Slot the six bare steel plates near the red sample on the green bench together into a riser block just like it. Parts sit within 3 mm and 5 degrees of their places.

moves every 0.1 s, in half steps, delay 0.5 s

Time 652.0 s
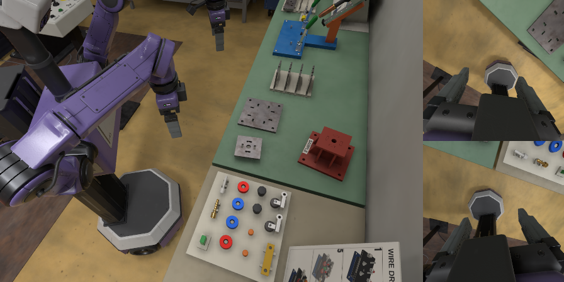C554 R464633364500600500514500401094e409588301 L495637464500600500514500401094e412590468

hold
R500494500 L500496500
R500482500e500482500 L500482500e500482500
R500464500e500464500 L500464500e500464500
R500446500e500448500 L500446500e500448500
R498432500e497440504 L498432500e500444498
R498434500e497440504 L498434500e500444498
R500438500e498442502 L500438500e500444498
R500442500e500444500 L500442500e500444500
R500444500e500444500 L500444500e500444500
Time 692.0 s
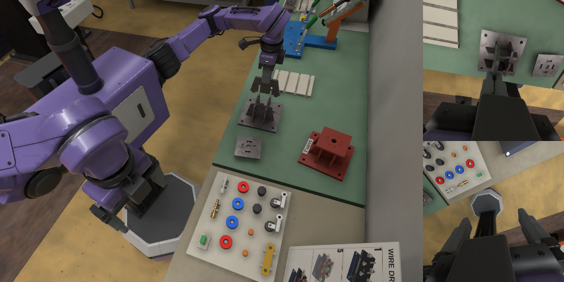C554 R458610294500600500445500417094e375565284 L537652422500600500465500406006e491627485

L500542500
L500538500
L498532500
L498520500
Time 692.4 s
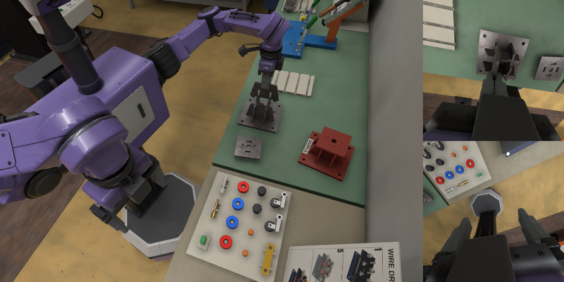C554 R458610295500600500445500417094e375565284 L537658422500600501465500406006e489628485

hold
hold
hold
hold
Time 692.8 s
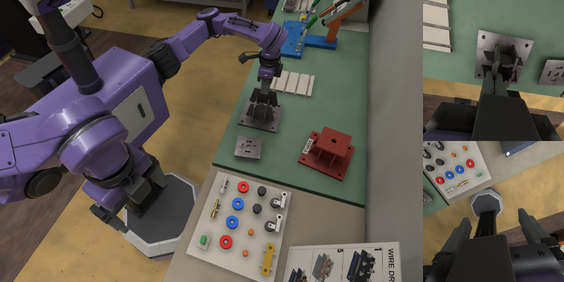C554 R458610295500600500445500417094e375565284 L537665422500600500465500406006e488630486

L500510500
L500522500
L498528500
L498526498
L500518500
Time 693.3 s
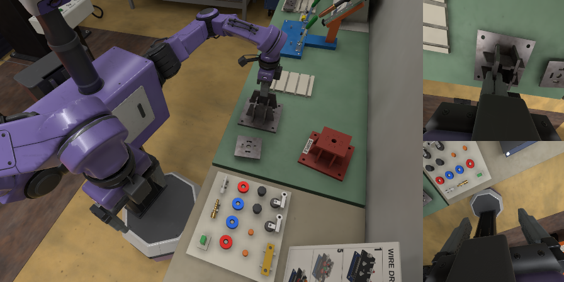C554 R458610295500600500445500417094e375565284 L537667422500600500465500406006e487630487

L500512502
L500508502
L498508500
L500510500
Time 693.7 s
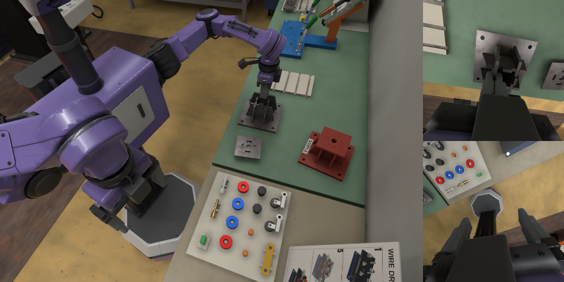C554 R458610295500600500445500417094e375565284 L537670422500600500465500406006e487631487

L500508498
hold
hold
L500502500
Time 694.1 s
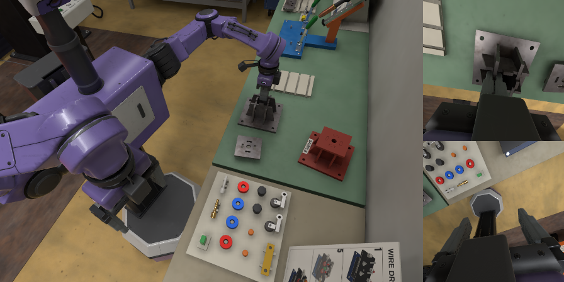C554 R458610294500600500445500417094e375565284 L537673422500600500465500406006e486631487

hold
hold
hold
L500502500500500500520
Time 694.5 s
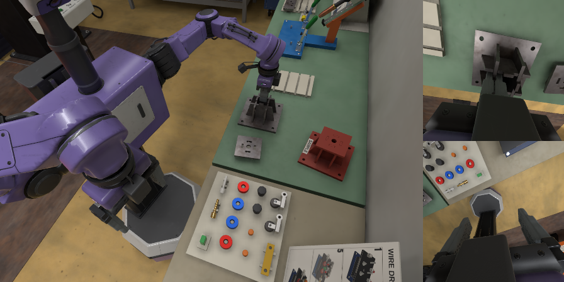C554 R457610295500600500445500417094e375565284 L537674422500600500465500406006e486631487

hold
L500502500
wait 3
L499466496498498500500
L496432487498496500500
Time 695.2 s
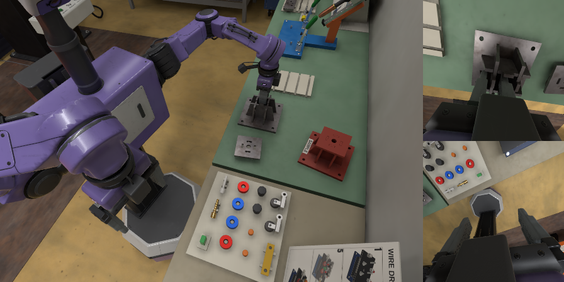C554 R458610294500600500445500417094e375565284 L537674422500600500465500406026e486631487

L485416460500494500500
L471422430500492500523
L461448402502492500500
L453470385500492500528
L450490376500490500500
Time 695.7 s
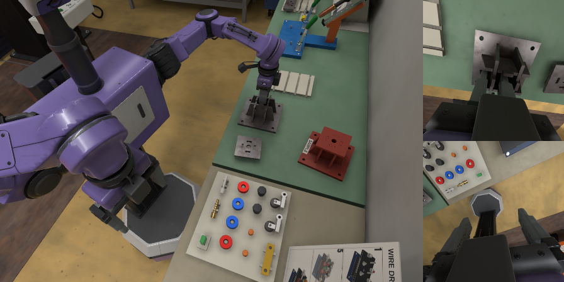C554 R458610295500600500445500417094e375565284 L537672422500600500466500406026e486631487

L448500374500490500522
L448514376500490500500
L450528378498490500500
L456552389498490500500
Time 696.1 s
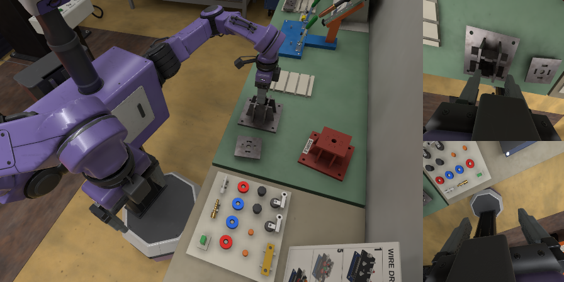C554 R457610295500600500445500417094e375565284 L533661411500600500469500405064e492627483

L464576406498492502500e545492431
L476588436498494502500e533510452
L487588464498494500500e522526473
L494564485e509518491
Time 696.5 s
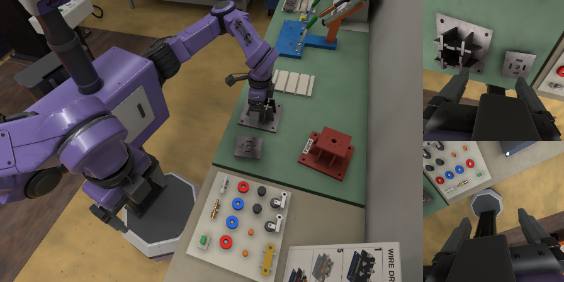C554 R458610295500600500445500417094e375565284 L525661391501600501475501403094e503618473

Le504516499
L498514500498500500500
hold
hold
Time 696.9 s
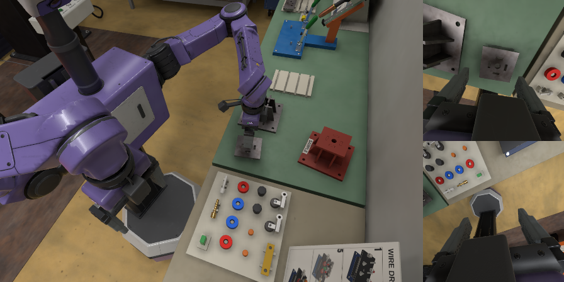C554 R458610294500600500445500417094e375565284 L519672377500600501479501402094e511615461

hold
L500518498500502500500
L501534496
L501546496500504500500
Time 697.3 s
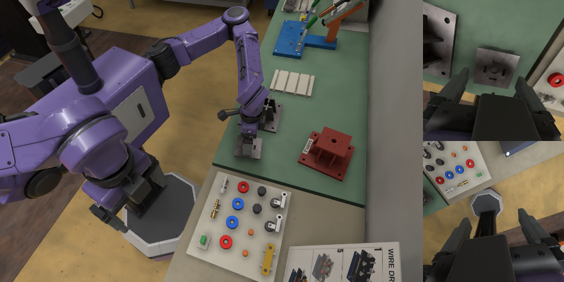C554 R458610295500600500445500417094e375565284 L519678376500600500480500402094e512618459

L501548496
L500542498
L500536500
hold
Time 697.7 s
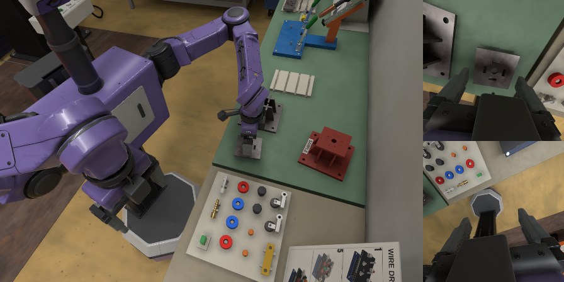C554 R458610295500600500445500417094e375565284 L519679376500600500480500402094e512618459

L500512500
hold
L500502500500500500484
hold
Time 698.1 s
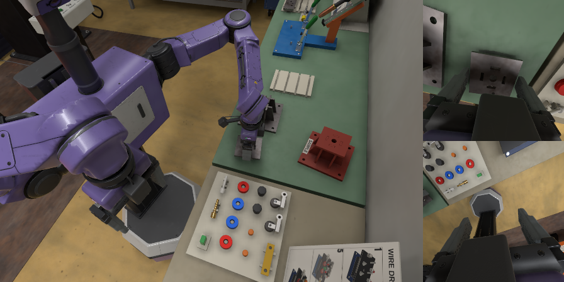C554 R458610294500600500445500417094e375565284 L519687375500600500478500402094e513620458

hold
hold
hold
hold
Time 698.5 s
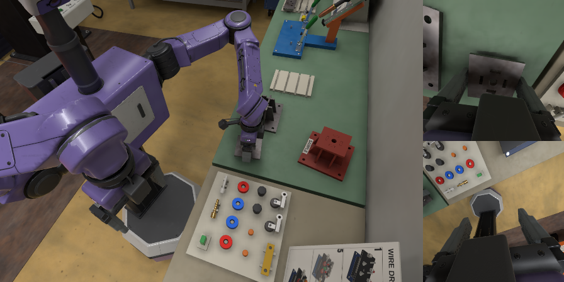C554 R458610294500600500445500417094e375565284 L519689375500600500478500402094e513621458

L500460500
L501422504500502500500
L508386519502504498500
L513376540504508499500
L525384570506510499500
L538406596506510499500
L547436617506510499500
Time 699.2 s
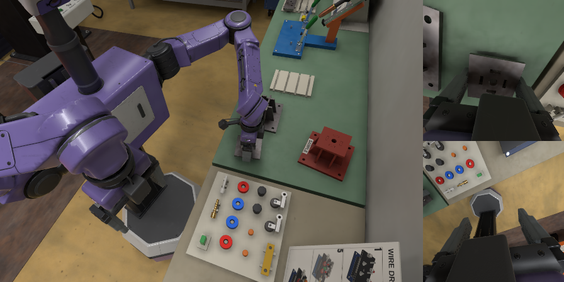C554 R458610294500600500445500417094e375565284 L519688375500600500478500402090e513621458

L551462630506510497500
L553480636508510497500
L553492634508510497500
L544508611506508499500
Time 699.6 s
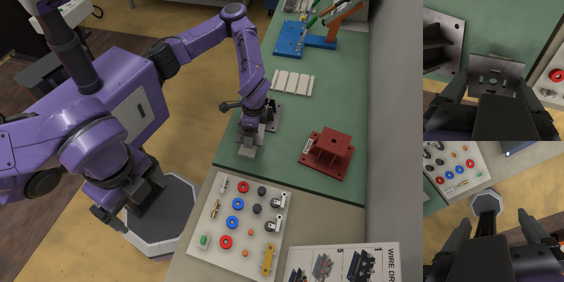C554 R458610294500600500445500417094e375565284 L521671380501600502475502403090e510616463

L531522583506508499500
L519524551
L512518530
L506508515
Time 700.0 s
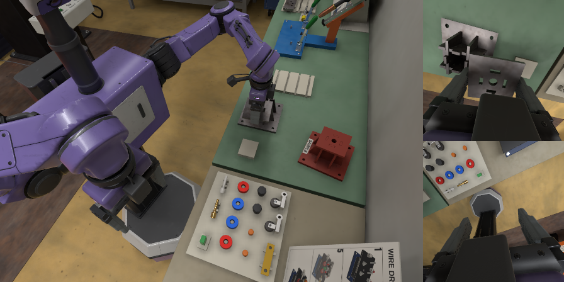C554 R458610295500600500445500417094e375565284 L529663399502600504470505405090e501620476

hold
hold
hold
hold
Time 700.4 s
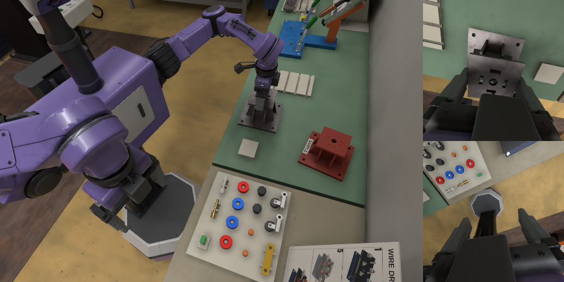C554 R458610295500600500445500417094e375565284 L534666415503600507466508406090e493626483

L498504500
L498510500
L498514500
L498510500
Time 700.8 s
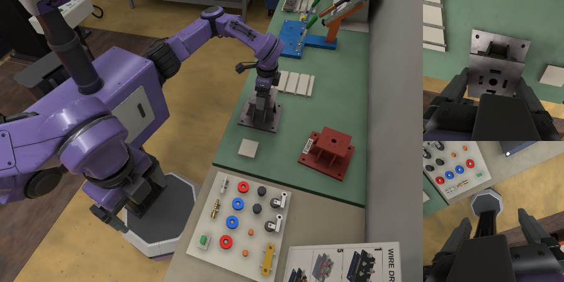C554 R458610295500600500445500417094e375565284 L535667416503600508465508407090e492627484

L500508502
L499504504
L501504504
L501502504
L499502504
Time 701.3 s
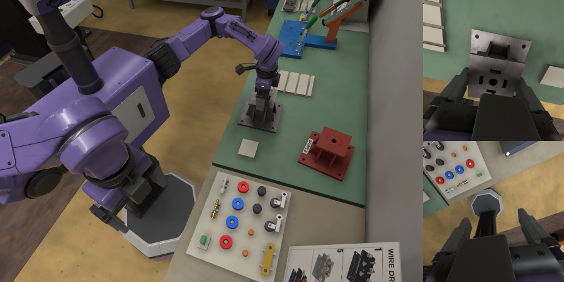C554 R458610295500600500445500417094e375565284 L535669416503600508465509407090e492628484

L497502504500500500500
L498504502498500502500
L500504500494500503500
L500506498492500503500
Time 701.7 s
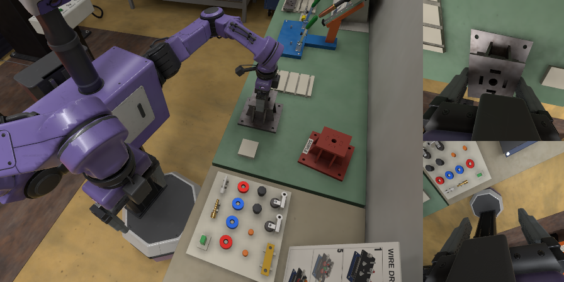C554 R458610294500600500445500417094e375565284 L535670417503600508465508407090e491628484

L500506498490500503500
L498506498492500503500
L498506500494500503500
L498504500496500501500
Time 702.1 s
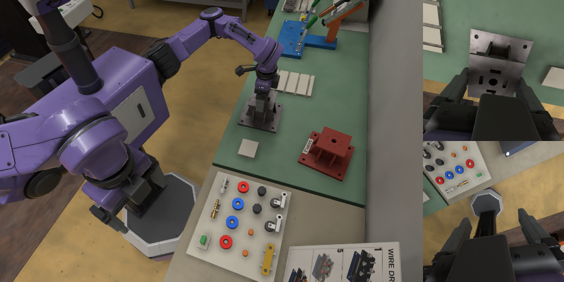C554 R458610294500600500445500417094e375565284 L535671417503600507465508407090e491629484

hold
hold
hold
L500504500500500500514
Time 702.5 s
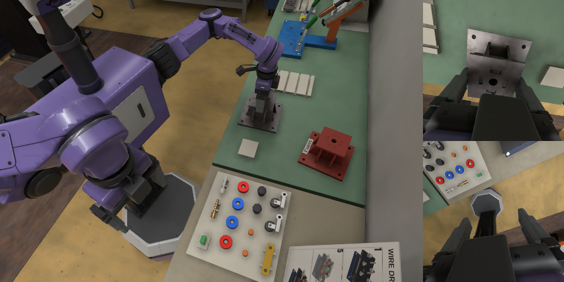C554 R458610295500600500445500417094e375565284 L535672417501600502465502406090e490630485

hold
hold
hold
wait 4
L498464500
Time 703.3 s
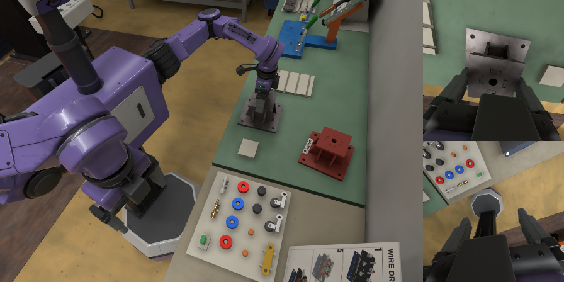C554 R457610294500600500445500417094e375565284 L535672417500600500465500406090e489630486

L496430499
L484394496
L471380492
L455380488
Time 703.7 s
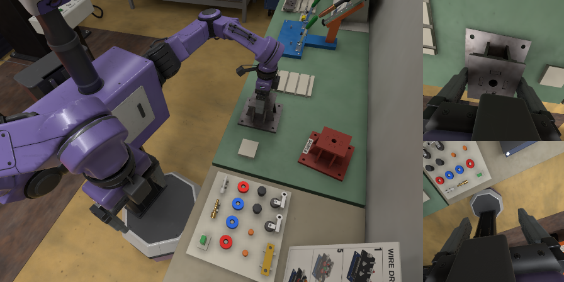C554 R458610295500600500445500417094e375565284 L535673417500600500465500406094e489630486

L445392487
L457426490
L474458495
hold
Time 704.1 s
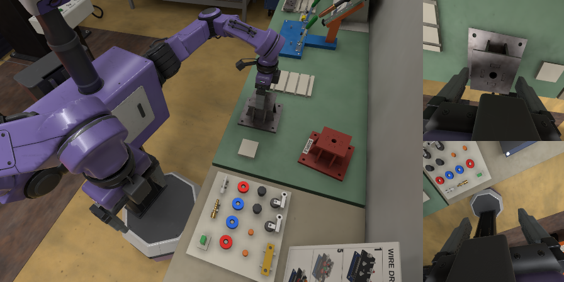C554 R458610295500600500445500417094e375565284 L534665417500600500465500406094e490629485

L496496499
hold
hold
hold
